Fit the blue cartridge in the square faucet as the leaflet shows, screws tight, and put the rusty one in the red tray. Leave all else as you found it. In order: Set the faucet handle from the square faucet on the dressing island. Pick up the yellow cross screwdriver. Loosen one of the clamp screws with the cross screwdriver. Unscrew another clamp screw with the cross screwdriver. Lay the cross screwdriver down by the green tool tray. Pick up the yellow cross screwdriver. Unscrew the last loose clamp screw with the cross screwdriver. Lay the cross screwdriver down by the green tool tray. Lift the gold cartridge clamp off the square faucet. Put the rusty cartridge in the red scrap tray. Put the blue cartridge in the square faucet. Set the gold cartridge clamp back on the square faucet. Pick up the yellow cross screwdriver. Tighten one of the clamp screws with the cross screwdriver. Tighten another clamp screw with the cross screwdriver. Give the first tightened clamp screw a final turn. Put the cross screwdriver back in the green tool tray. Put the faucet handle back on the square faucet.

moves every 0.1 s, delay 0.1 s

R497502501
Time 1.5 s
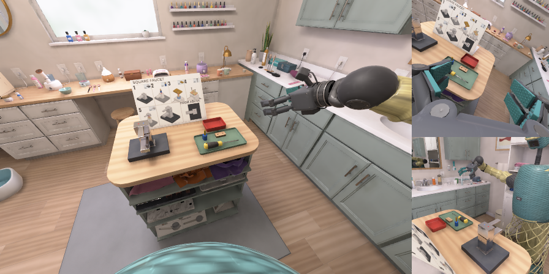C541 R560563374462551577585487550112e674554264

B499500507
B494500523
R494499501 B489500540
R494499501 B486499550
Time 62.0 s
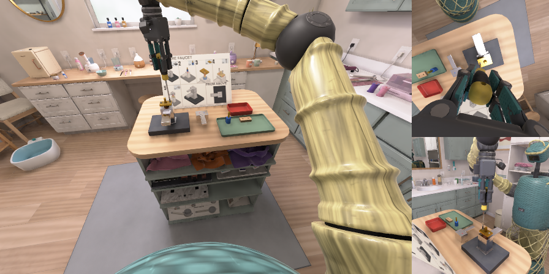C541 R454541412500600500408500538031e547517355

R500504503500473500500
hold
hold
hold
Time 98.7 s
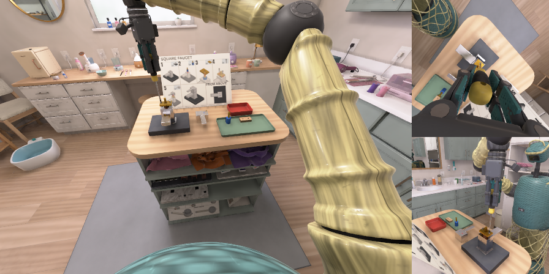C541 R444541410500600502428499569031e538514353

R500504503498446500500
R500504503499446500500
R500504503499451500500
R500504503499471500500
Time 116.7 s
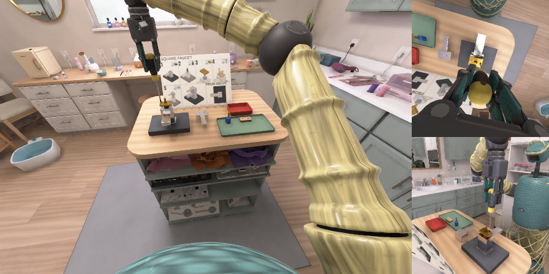C541 R444540410500600501400500491031e538521357

R498495502500522500500
R497498501500542500500
R496501502500551500500
R497502502500552500500
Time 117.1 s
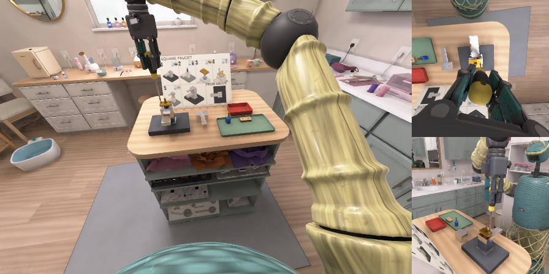C541 R444539410500600500409500541031e537515353

R497501502500553500500
R497500503500553500500
R497501503499553500500
R497502503499553500500
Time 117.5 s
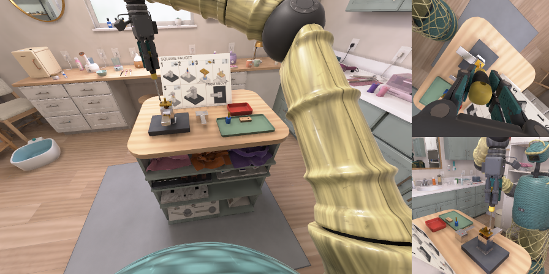C541 R443539410500600500465500594031e536510350

R497502503500554499500
R498501504500555499500
R498501504500555500500
R498501504500555500500
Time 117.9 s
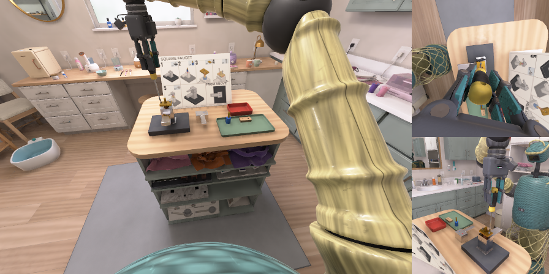C541 R443539411500600500544500590031e534505347

R499501504500556500500
R499501504500555499500e521479486
R500501504500556499500e520478484
R499501504500556499500
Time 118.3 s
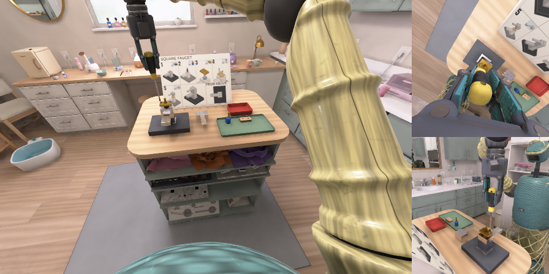C541 R443539412500600500596500527031e531498341

R500501503500555500500
R501501503500556500500
R501501502500556499500
R500501503500556499500
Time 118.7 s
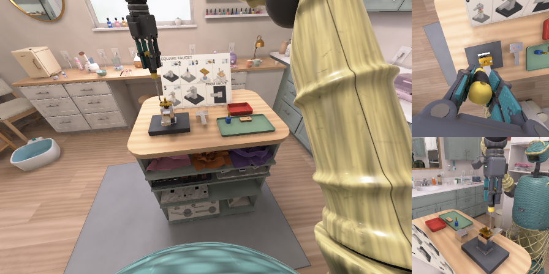C541 R444538412500600500585500447031e528492336

R500501502500556499500
R500501501500555499500
R500501501500548499500e510476477
R500501502500539500500
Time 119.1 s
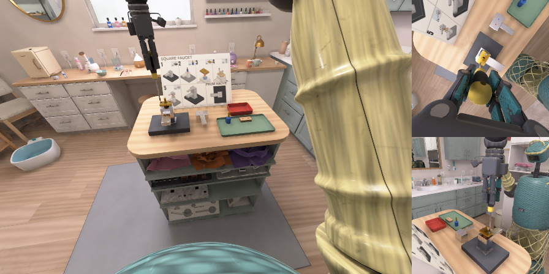C541 R444538412500600500521500402031e523486329

R499503502500524500500
R500508503500510499500
R499509503500489500500
R498506503500465500500e534499507
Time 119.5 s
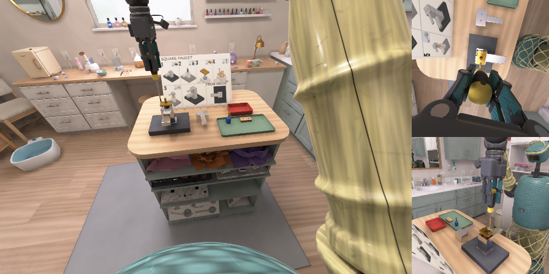C541 R445540412500600500507500400031e522485327

R497504503500450501500e538502511
R497504503500445500500
R497504503500444500500
R497504502499444501500
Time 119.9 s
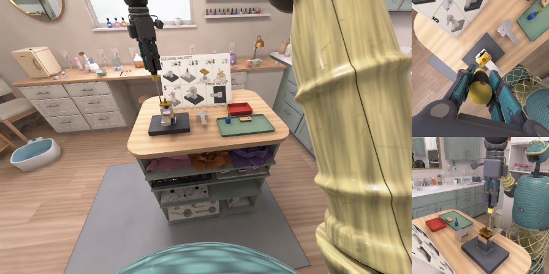C541 R444540412501600501575500433031e527490333

R497504502499443501500
R497504501499443501500
R497504501499443501500
R497504501499444500500
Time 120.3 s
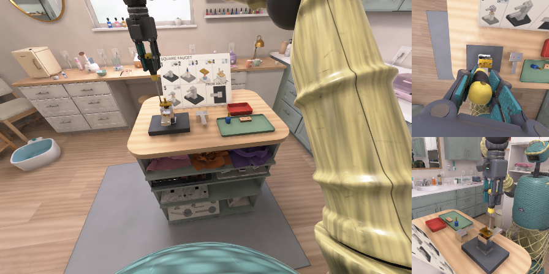C541 R443540411500600502599499511031e531496340

R498504501498444500500
R499504501498443501500e536511512
R500504502498443501500
R499504501499443500500
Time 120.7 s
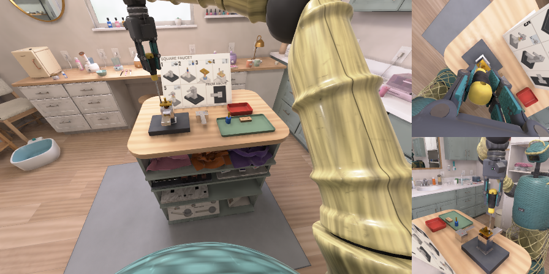C541 R443540411500600501559499581031e535502345

R499504502499444500500
R499504502499445500500
R500504503499446500500
R500504503500446500500
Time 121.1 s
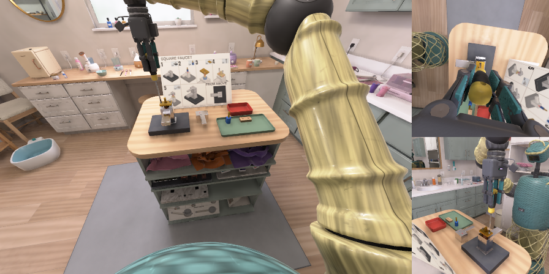C541 R444540411500600500483500598031e536508349

R499504503500445500500
R499504502500446500500
R498504503500446500500
R499504503500446500500
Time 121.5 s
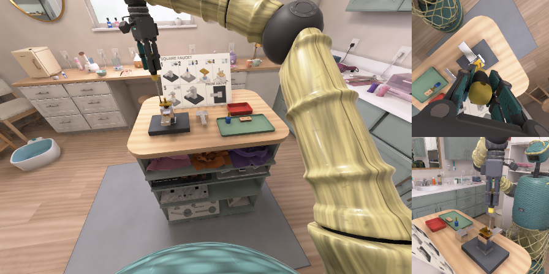C541 R444540411500600500417500556031e537514353

R499504503500447500500
R498504503500446500500
R498504503500451500500
R498504503500471500500
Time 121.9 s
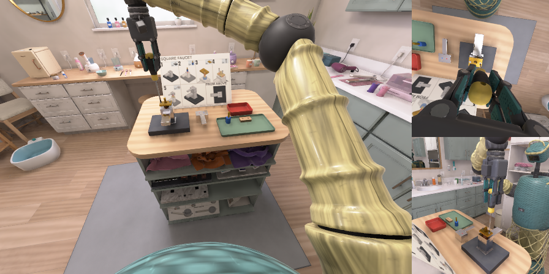C541 R444540411501600500401500483031e537519356

R498504503500489501500
hold
hold
R498499502e529492498
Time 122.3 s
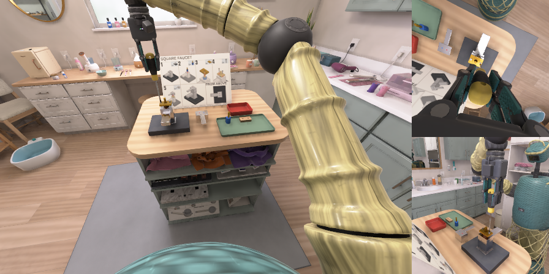C541 R444540411500600500403500474031e537519356

R499495501500503500500e529483493
R498494500500522500500e527465481
R497497500500542500500e523455473
R497499501500551500500
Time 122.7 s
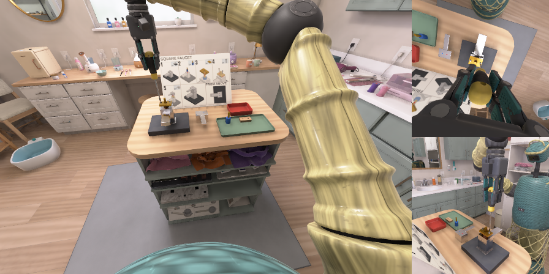C541 R444538410500600500400500506031e536507349

R497500502500553500500e524476484
R499502504500554499500
R500500504500554499500
R499496503500537500500
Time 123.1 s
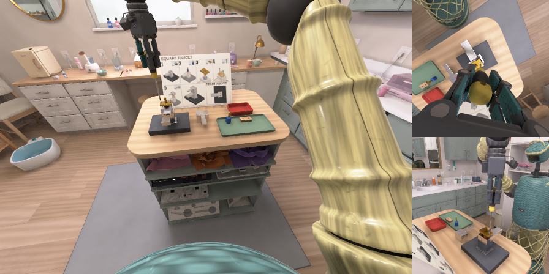C541 R444538410500600500434500575031e534500343

R498492502500515500500
R504488503500504500500
R513486504500503501500
R527489505500506502500
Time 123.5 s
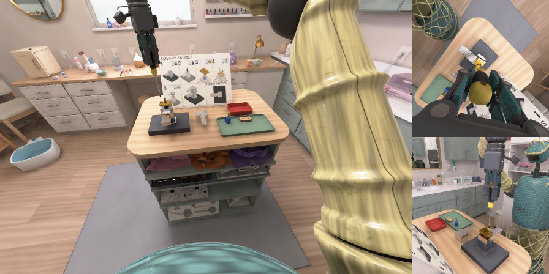C541 R447532411499600500447499585031e535498341

R540496507500509502500e565488493
R548501508500511502500
R549505507499511503500e577500495
R549507506499512503500e579504494
